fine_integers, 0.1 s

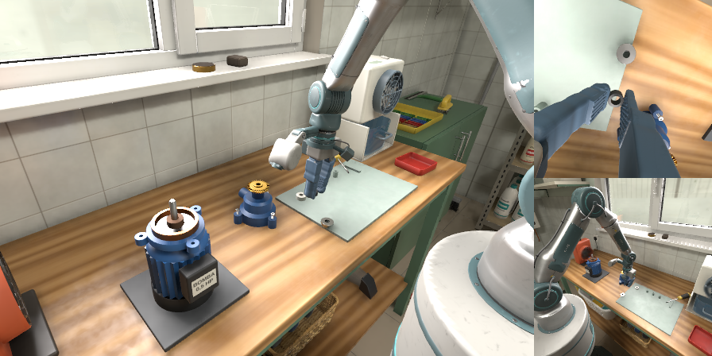R 494 119 87, -4 10 -99, -39 92 11, 20. Base. Camera -127 487 539, 81 -31 -50, -35 -94 3
49388,11908,8669,6213,-30526,-1603,1980,0,0,0

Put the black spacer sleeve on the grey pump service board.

49804,10845,4734,6209,-30600,-1520,0,15,-5,-1
